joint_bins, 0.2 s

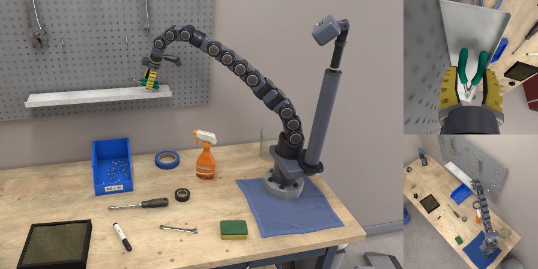R joints 13 17 7 4 -11 31 -30, 516 -259 411, 30 -19 -94, 0 98 -20, 45. Camera 617 1021 972, -21 -82 -53, -97 23 3

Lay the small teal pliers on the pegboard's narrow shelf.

129 130 128 125 129 130 125 106
